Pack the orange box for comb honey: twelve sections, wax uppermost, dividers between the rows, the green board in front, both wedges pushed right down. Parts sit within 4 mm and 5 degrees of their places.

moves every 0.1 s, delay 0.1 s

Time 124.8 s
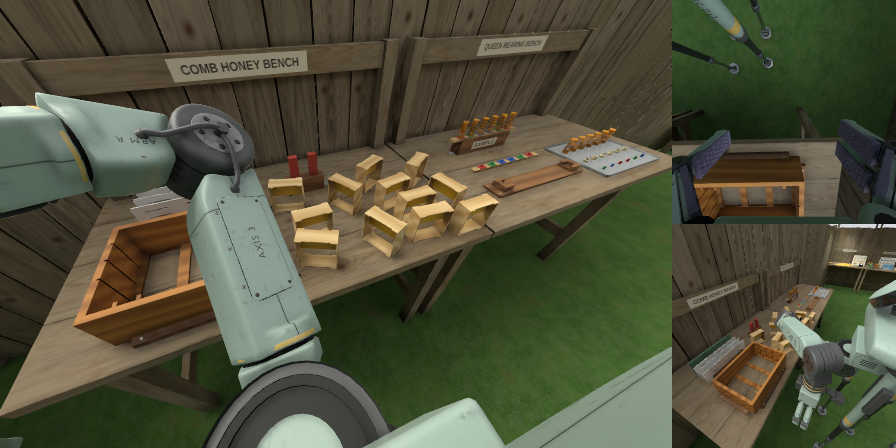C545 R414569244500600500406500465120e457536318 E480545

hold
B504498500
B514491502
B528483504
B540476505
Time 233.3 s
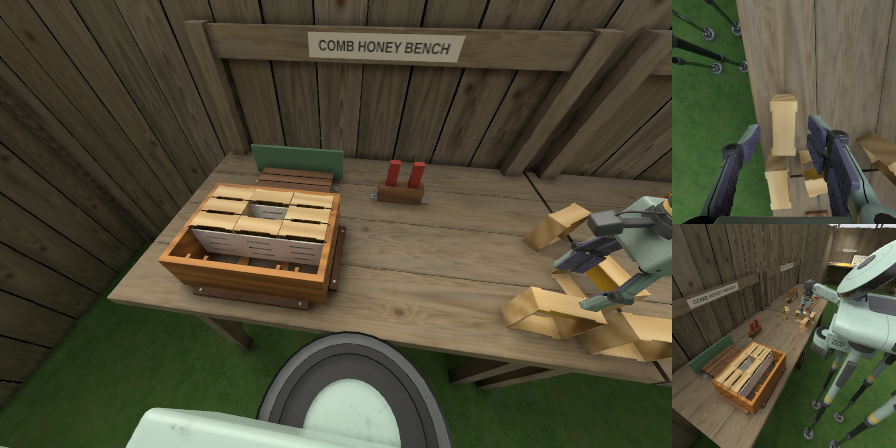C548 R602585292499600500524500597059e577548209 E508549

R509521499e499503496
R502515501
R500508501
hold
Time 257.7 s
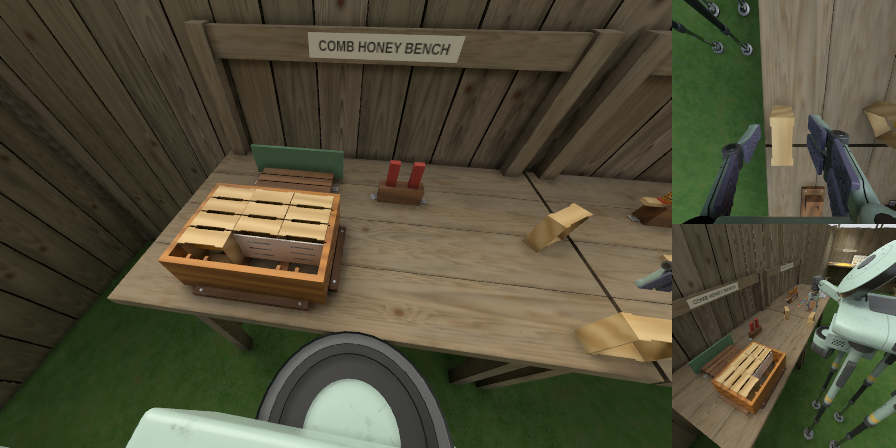C548 R629582282499600501514499599059e579549211 E508549

R528521496
R514525500e502505502
R505521501e499499498
R501513501e498498497
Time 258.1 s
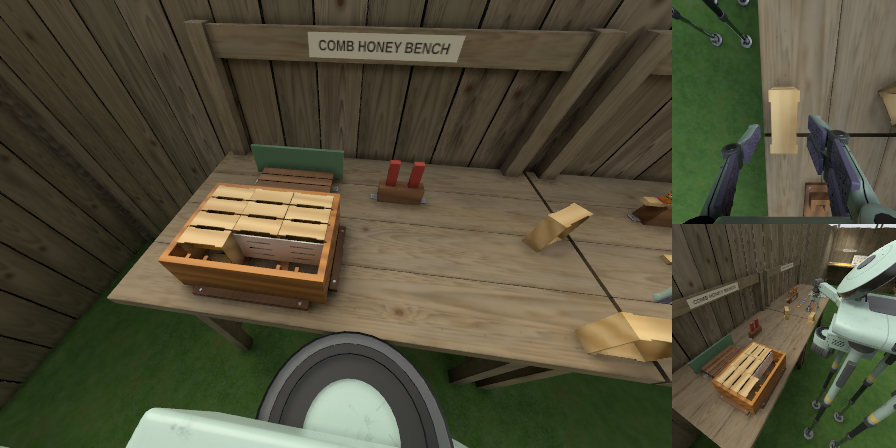C548 R640591280499600500514500599059e581552215 E508549

R500506501e499497499
hold
hold
hold
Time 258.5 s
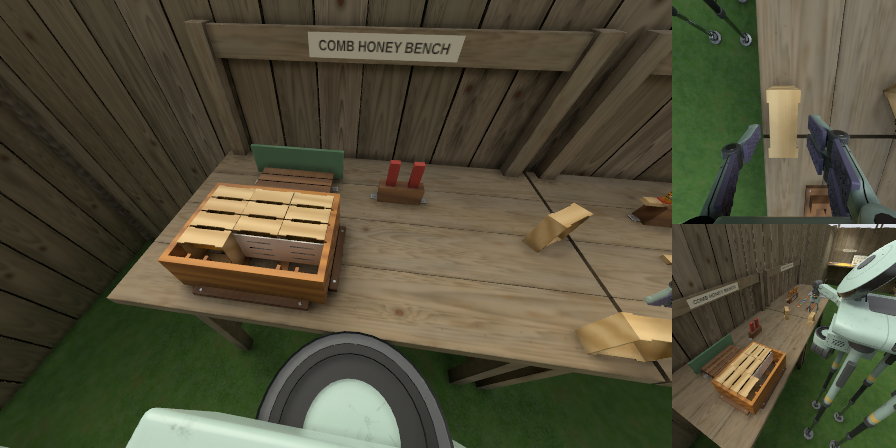C548 R640593280500600500514500599059e581551214 E508549

R499511500
R498521500
R499527500
R500524501500500500477
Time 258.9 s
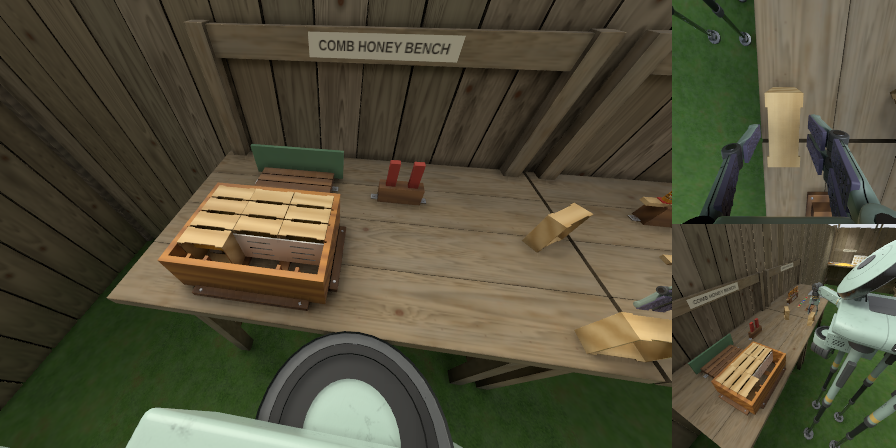C548 R639599280500600500514500599059e581553213 E508549

R500517500
R499508500
hold
R500501500
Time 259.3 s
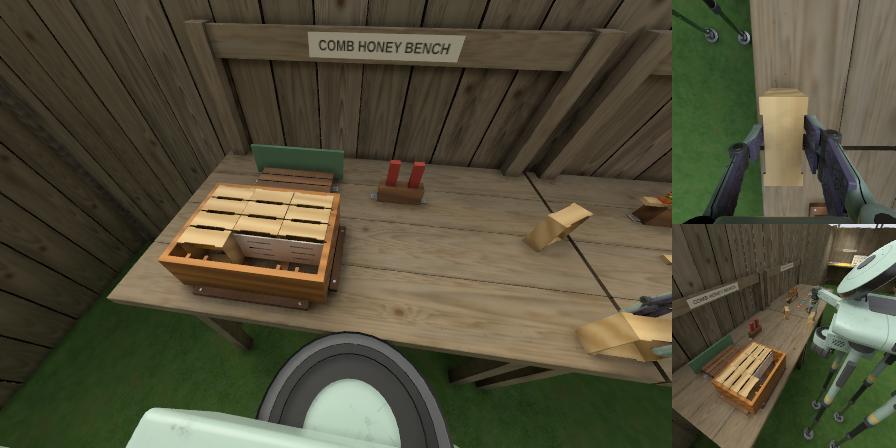C548 R639605280500600500514500599045e581557212 E508549

hold
hold
R500489500
R500475500500500500496
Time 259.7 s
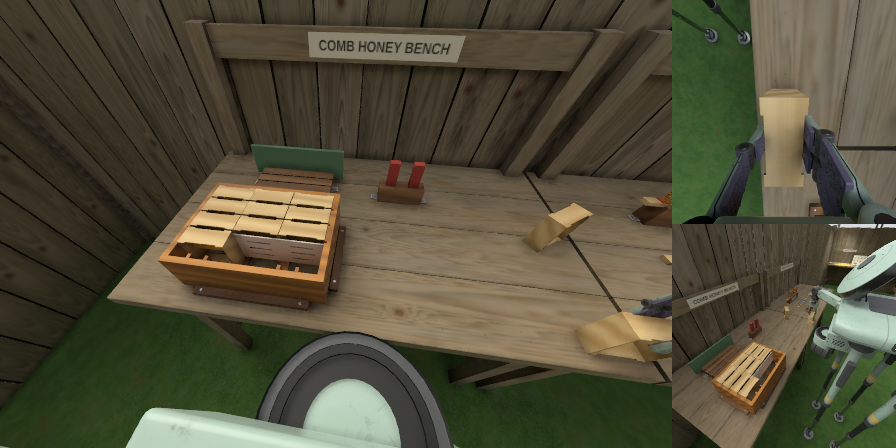C548 R639605280500600500514500599039e581557212 E508549

R498460501
R494452502
R488448503
R482450504
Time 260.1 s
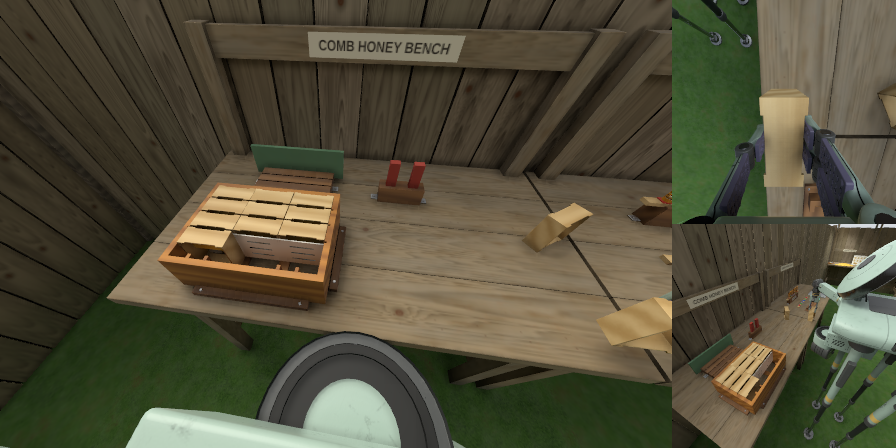C548 R637587281500600500514500599039e580550214 E508549

R473455506500500500500e494485501
R465461508501500500500e496495497
R458470509e497499494
R454479510501500501500e496499492
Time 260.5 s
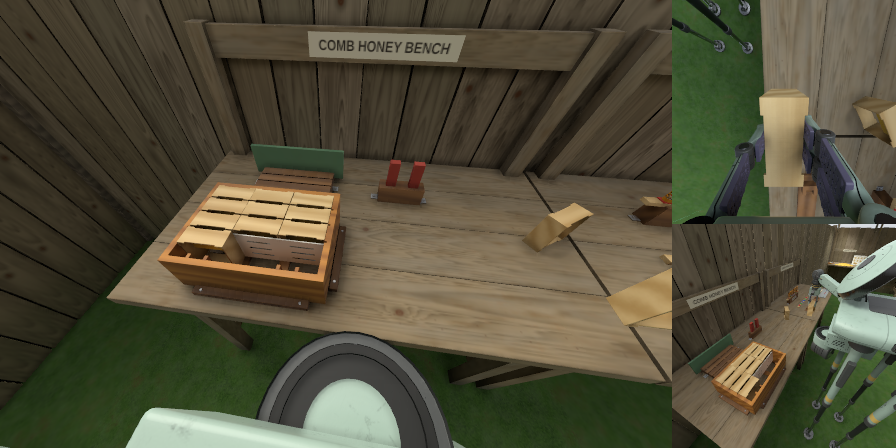C548 R625568283501600501514498599039e577542214 E508549

R451488512502500501500e497502491
R448494512
R448499512502500501500
R446500512
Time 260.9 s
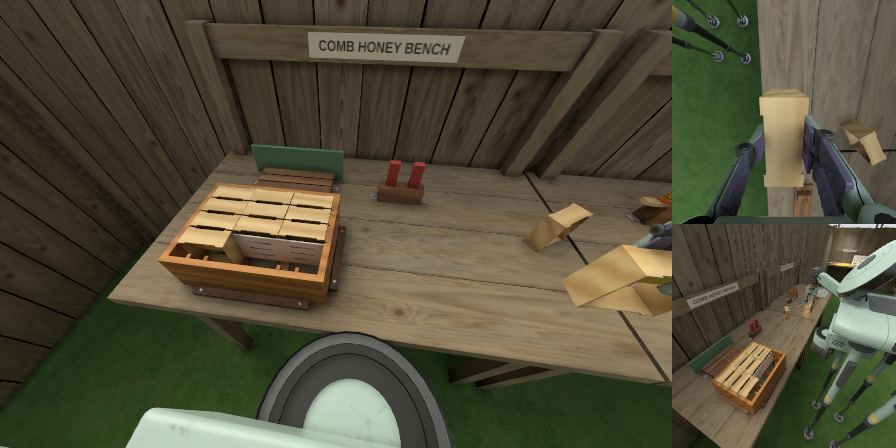C548 R603564288502600503514497599039e576543210 E508549

R446501512502500501500e499502497
R447501513e501501501
R448501513502500501500e503501505
R447501513e502497506
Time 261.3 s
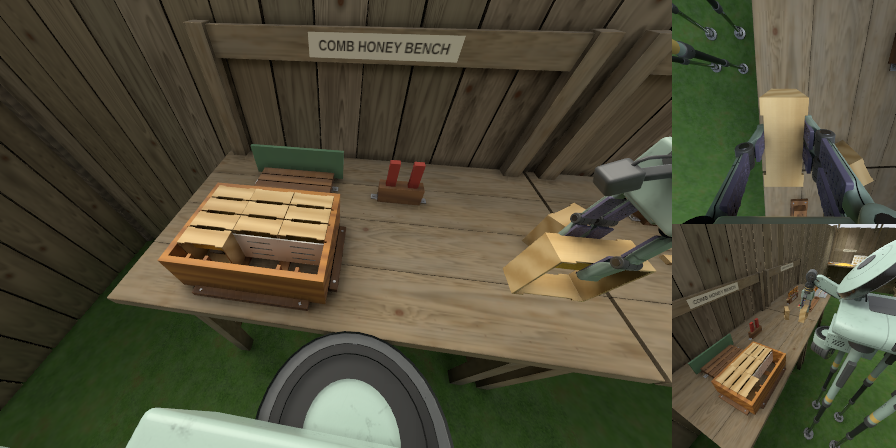C548 R580564294502600506514494599039e574542208 E508549

R447501512502500501500e504498511
R447501512e506498515
R447501512502500501500e508498520
R446501513e510497526
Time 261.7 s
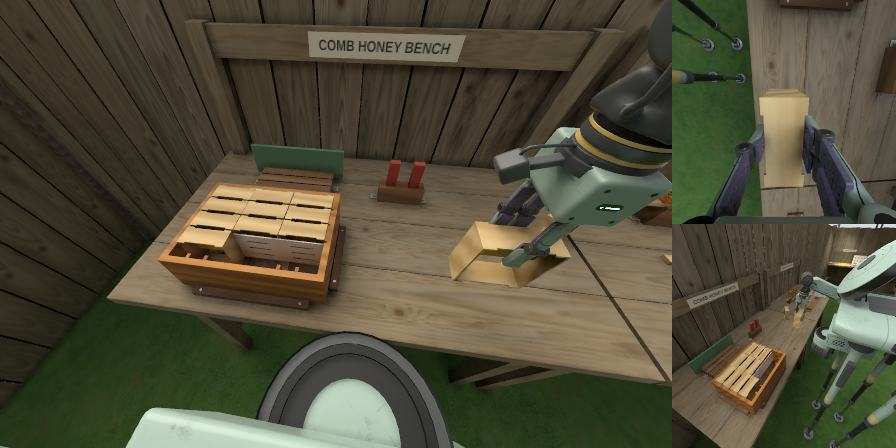C548 R558564299502600508514492599039e576540213 E508549

R447500513502500501500e510495531
R446500513e512497541
R447501513502500501500e510497546
R447501513e508497553
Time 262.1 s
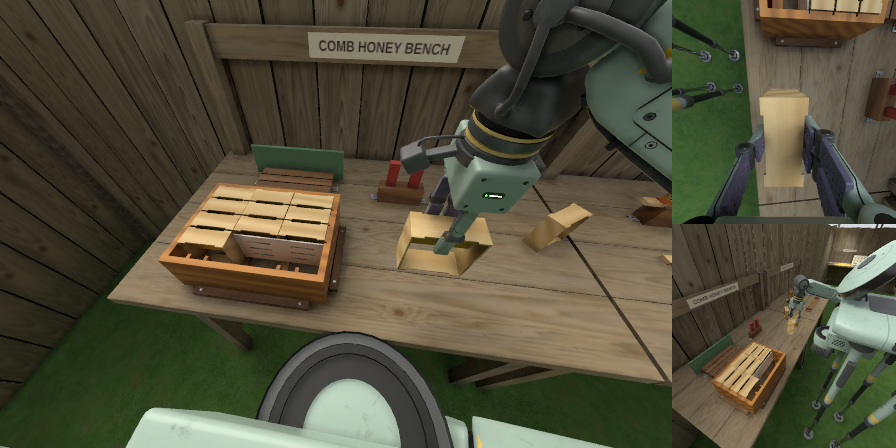C548 R535564304503599510514490598039e580538226 E508549

R447501512502500501500e506498561
R446500512e500495565
R447500513502499501500e491489560
R446500513e484486559
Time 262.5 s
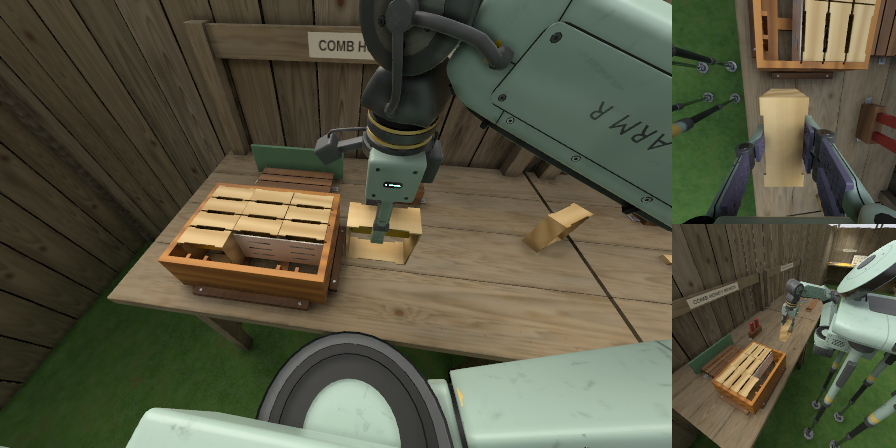C548 R512564309503599513514487598039e581536251 E508549

R447501512502500501500e478483554
R447501512e474483552
R449502512502500501500e471491557
R453503511e470502561
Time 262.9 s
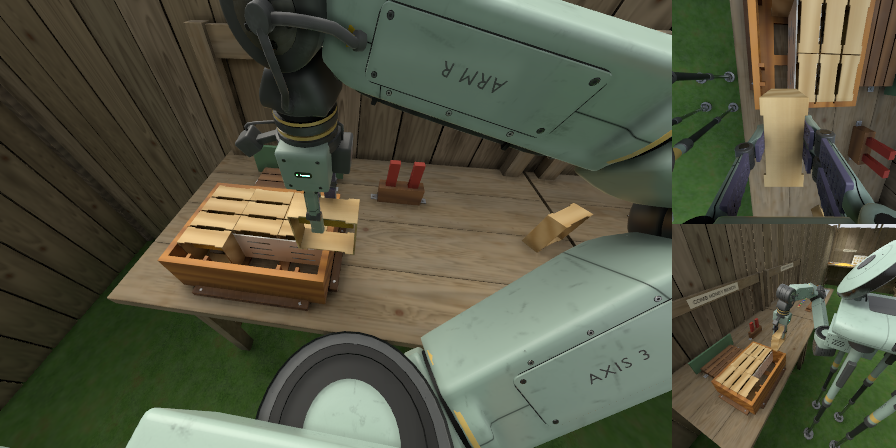C548 R489564314503599515514485598039e572528275 E508549

R464506509502500500500e474507550
R473509507e480508537
R485510503e490510523
R495509501e498511513
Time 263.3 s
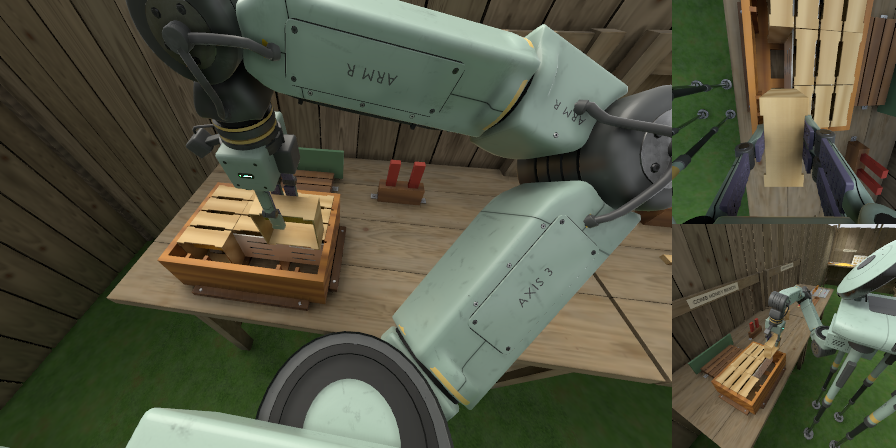C548 R475567318503599517514483598039e561529296 E508549

R500505500e501507506
hold
hold
hold
R500512500
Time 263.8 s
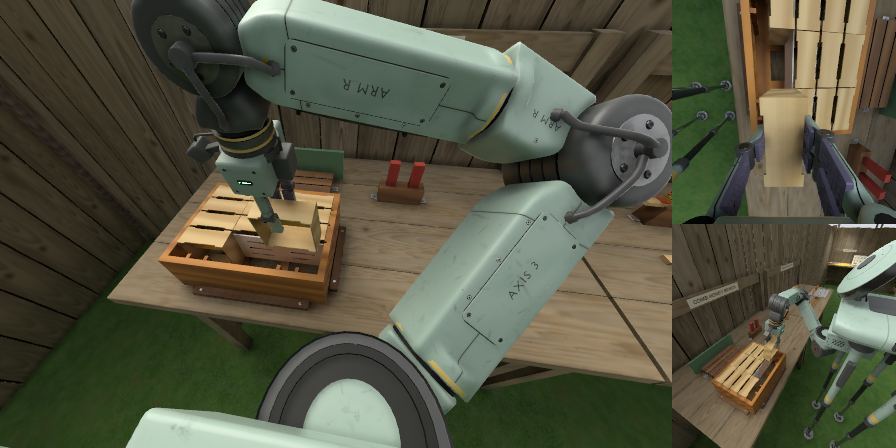C548 R475569318503599517514483598039e560532300 E508549

R500524500
R500534500
R500539500500500501500
R500544500
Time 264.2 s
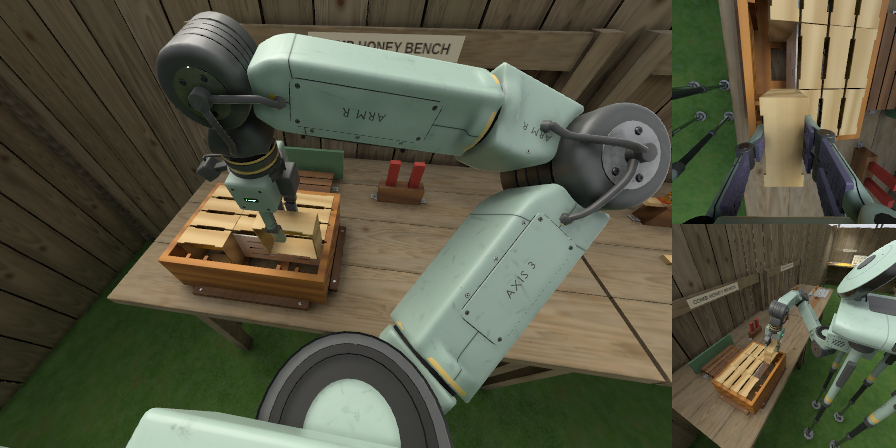C548 R475578318503599517514483598039e561535301 E508549

R500544500
R501538500
R502531501
R503521501
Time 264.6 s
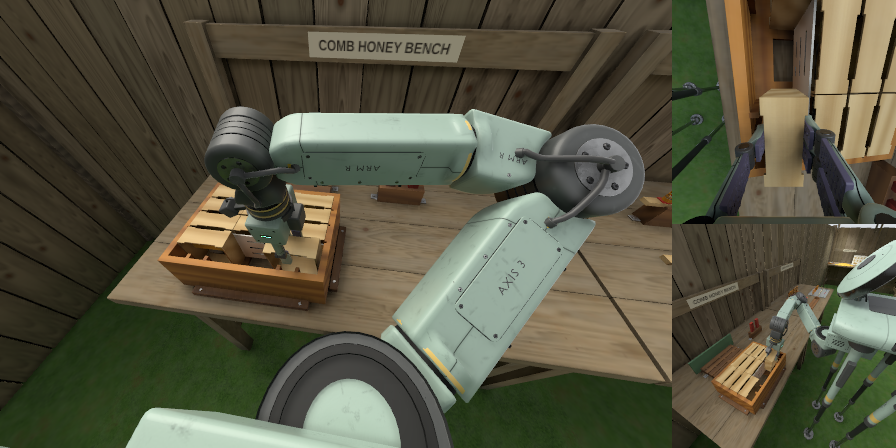C548 R475596318502599517514483598039e563541303 E508549

R503512501
hold
R500501500
hold
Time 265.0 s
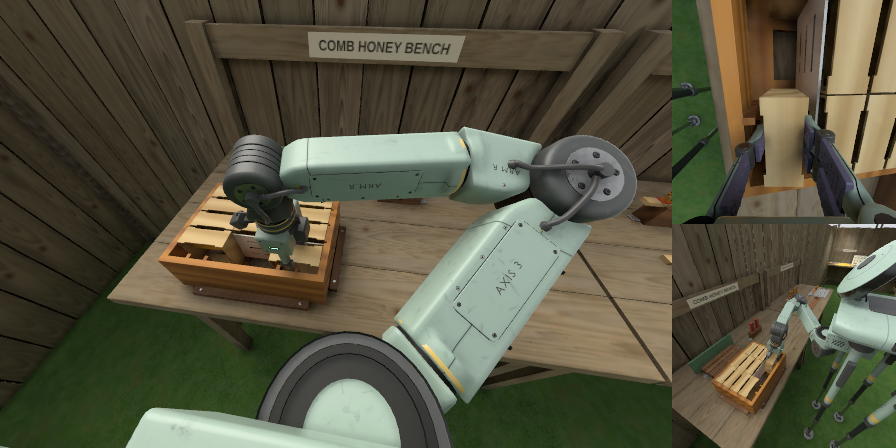C548 R476602318502599517514483598039e565544303 E508549

hold
R500500500500500500510
R500500500500500500506
hold
hold
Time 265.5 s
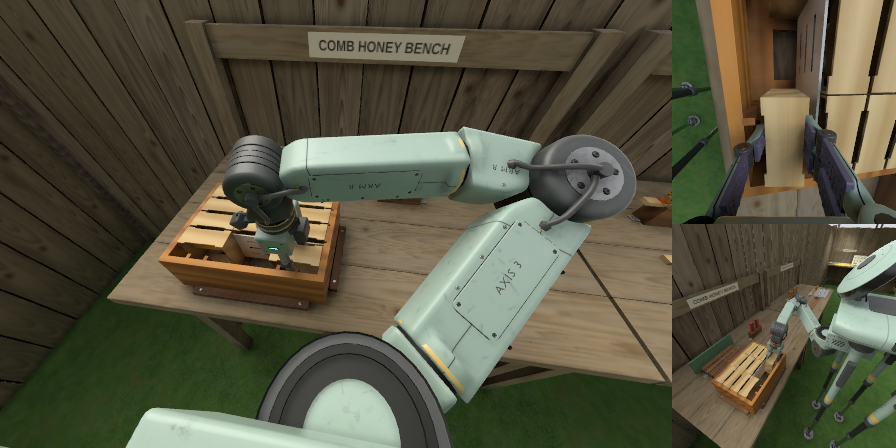C548 R476603318502599517514483598044e565544303 E508549

R500498500
R500489500
R500479500
R500475500
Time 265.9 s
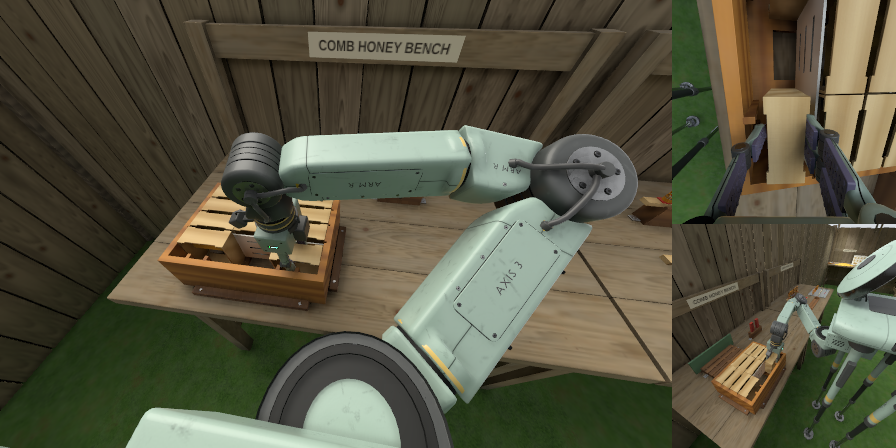C548 R476601318502599517514483598045e565543303 E508549

R500475500
R500480500
R500488500
R500495500
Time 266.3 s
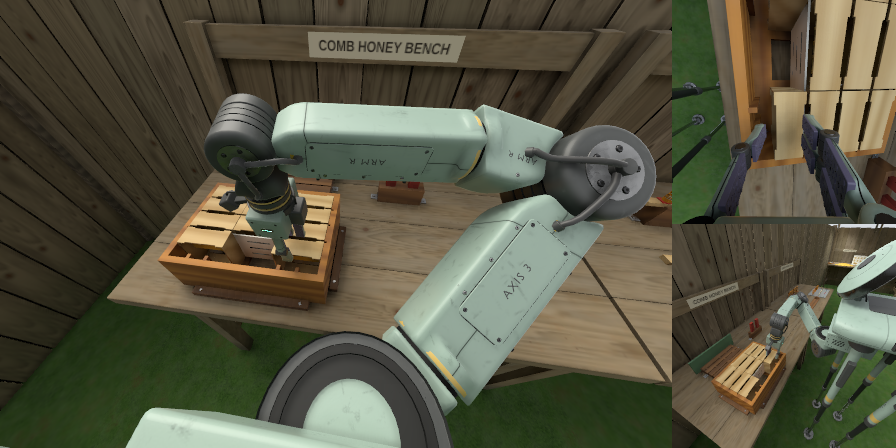C548 R476590318502599517514483598045e564540301 E508549

hold
hold
B504498500
B515494500
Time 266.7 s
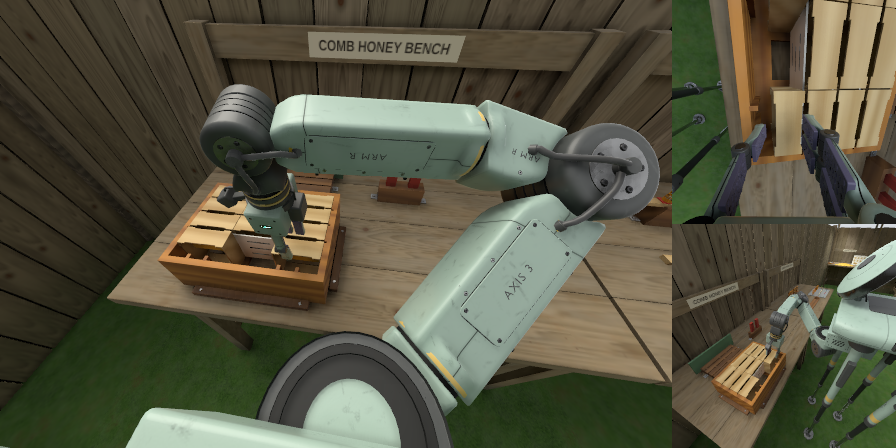C548 R476589318502599517514483598045e564539301 E508549

B528488501
B536484501
B534485500
B522490500
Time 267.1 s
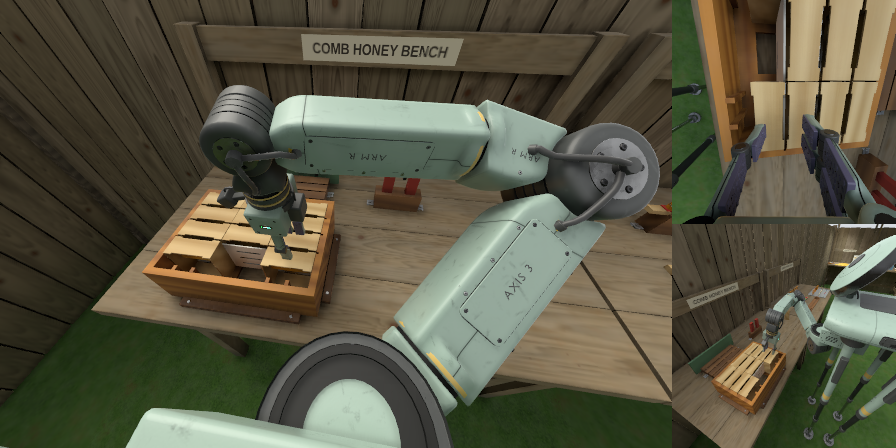C548 R476589318502599517514483598045e564539301 E508549

hold
hold
hold
hold
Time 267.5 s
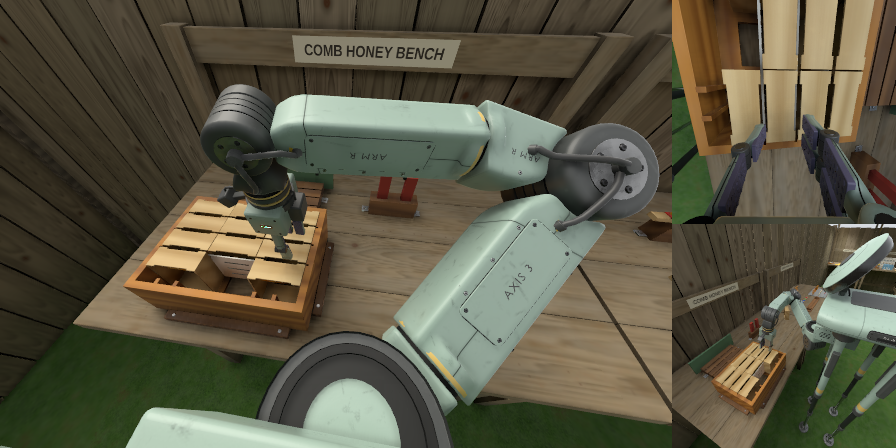C548 R476589318502599517514483598045e564540301 E508549

hold
hold
R511498501500499500500
R525496502499498500514
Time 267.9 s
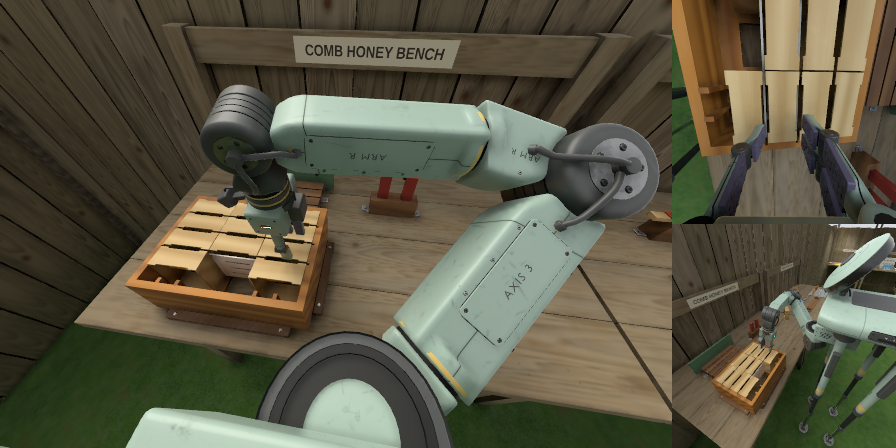C548 R476589318502599517514483598045e564539301 E508549

R539496503499496500500
R549498505498495499500e535522461
R553500505498495499500e533514449
R554500505498495499500e528508443
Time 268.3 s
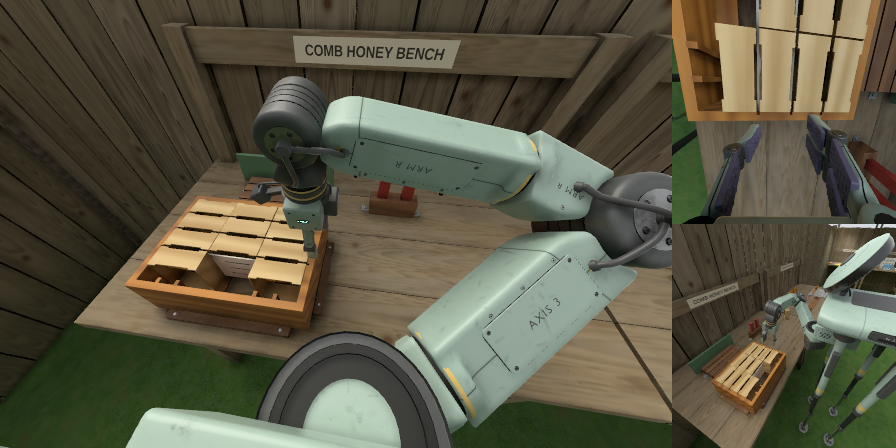C548 R491588319501599515509485598059e576548290 E508549

R555500505498494499500e522505441
R555500505498494498500e516503444
R554500505499495498500e510499447
R554500506499495499500e507502454
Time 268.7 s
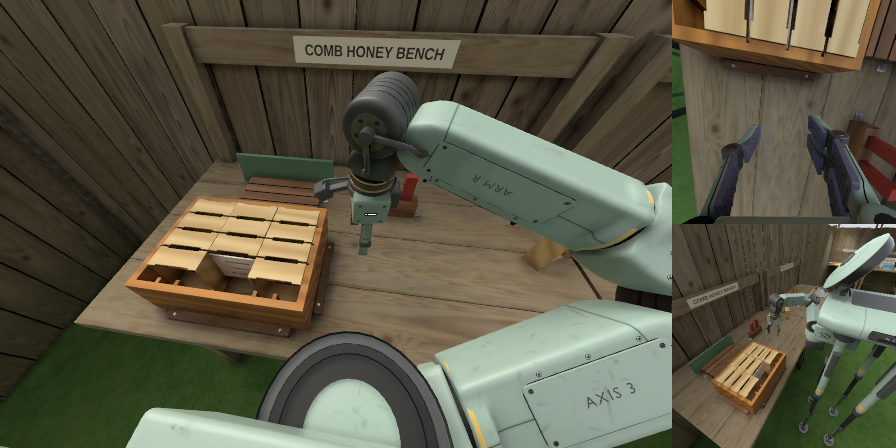C548 R515588322501599512500488599059e586551265 E508549

R555500505498495499500e503499458
R555500505498494499500e501501465
R554500505499494499500e497495470
R555500506499495498500e498497476
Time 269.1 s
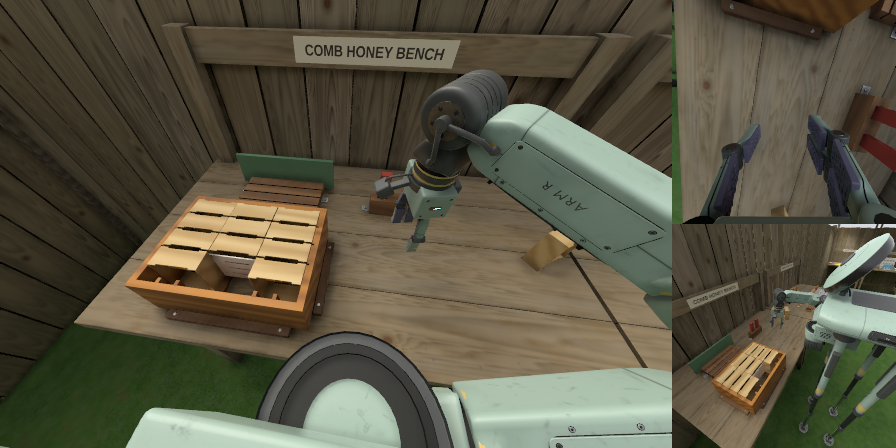C548 R538588324500600510492490599059e588552247 E508549

R555500506499495498500e497496482
R555500506498494499500e497494486
R555499505498494499500e499499492
R554499505499495499500e501504499
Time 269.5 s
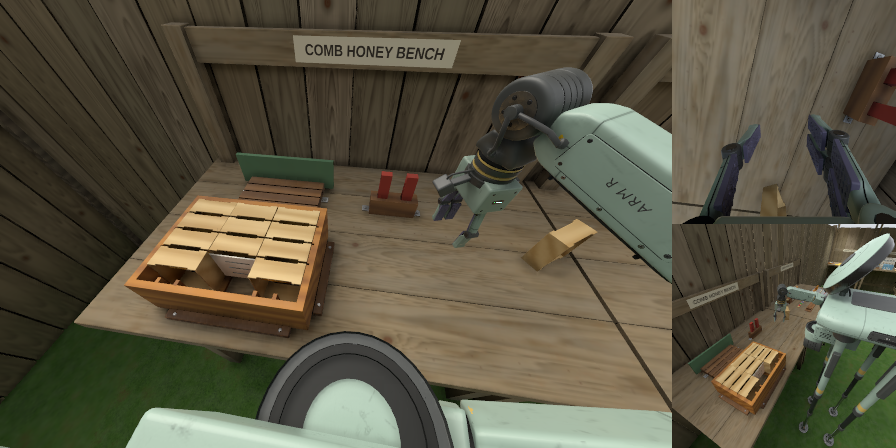C548 R562588326500600507484493598059e587551238 E508549

R553501506499495499500e501503502
R554501506498494499500e498492503
R555500506498494499500e498491507
R553499507499495499500e500497512
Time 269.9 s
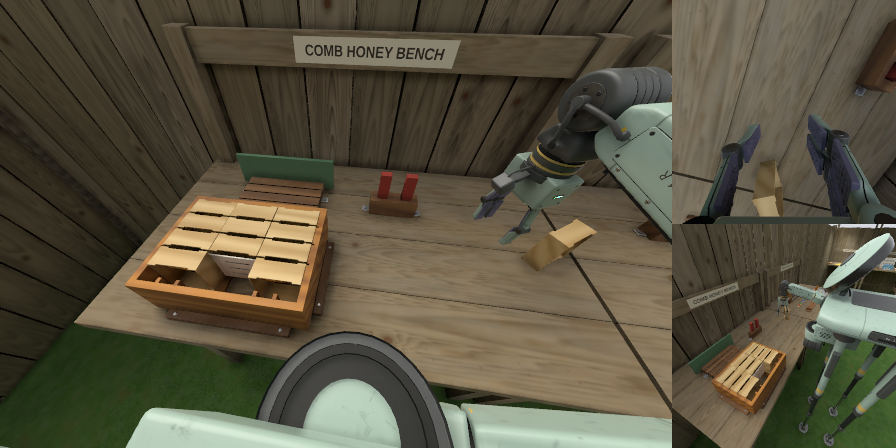C548 R586588328500600505476495597059e587551238 E508549

R555500507499495499500
R554500507499494498500
R553500507499494498500
R553500506498494499500
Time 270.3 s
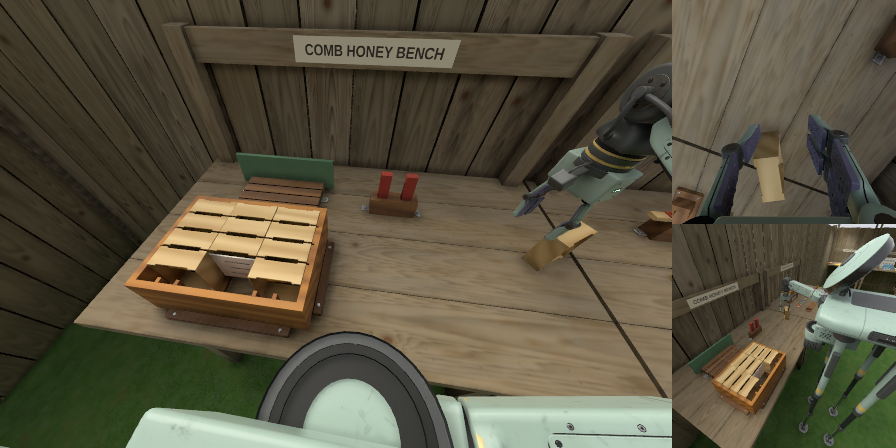C548 R610588330500600503468497595059e587551244 E508549

R550502507498495499500
R545504507499496499500
R535507506499496499500
R524509504
